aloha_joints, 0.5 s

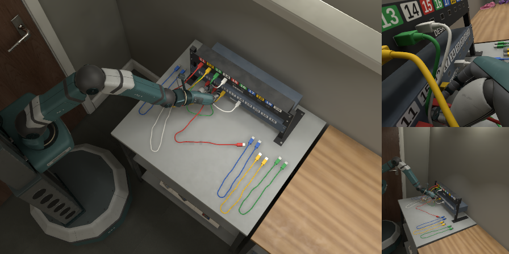R joints 27 46 97 -27 69, 721 -299 899, 81 21 -54, 25 -97 -1, 5, tips 16 33 123, 16 64 124, 6 43 67. Torso joints 573. Base. Camera 108 -866 2480, 25 29 -92, 74 -67 -1
[0.475, 0.811, 1.688, -0.474, 1.207, 0.06, 0.016, 0.033, 0.123, 0.016, 0.064, 0.124, 0.006, 0.043, 0.067, 0.573, 0.000, 0.000, 0.000]

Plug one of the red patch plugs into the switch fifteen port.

[0.499, 0.729, 1.774, -0.464, 1.210, 0.47, 0.015, 0.004, 0.124, 0.015, 0.086, 0.125, 0.006, 0.043, 0.074, 0.573, 0.000, 0.000, -0.003]
